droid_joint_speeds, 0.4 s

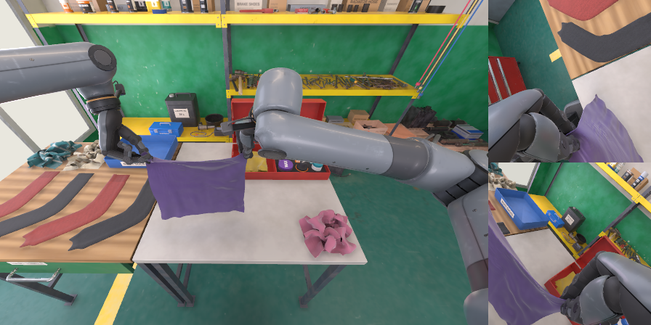R joints 71 52 -54 127 58 -87 66, 517 -5 1147, 0 0 -100, 94 33 0, 0, tips 17 45 123, 24 53 126, 6 42 122, -14 43 56. L joints 107 84 -99 99 134 -97 142, 508 264 1141, -7 -73 -68, 48 -62 62, 0, tips 19 -45 123, 24 -56 126, 6 -40 120, -14 -43 57. Torso joints 699. Base. Head 0 42. Camera 134 0 1461, 74 0 -67, 0 -100 0

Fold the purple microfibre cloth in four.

[0.00, 0.00, 0.00, 0.01, 0.00, 0.00, 0.00, 1.00, 0.000, 0.000, 0.000, 0.000, 0.000, 0.000, 0.000, 0.000, 0.000, 0.000, 0.000, 0.000, -0.02, -0.02, 0.00, -0.06, 0.06, -0.04, 0.04, 1.00, 0.000, 0.000, 0.000, 0.000, 0.000, 0.000, 0.000, 0.000, 0.000, 0.000, 0.000, 0.000, 0.000, 0.000, 0.000, 0.000, 0.00, 0.00]
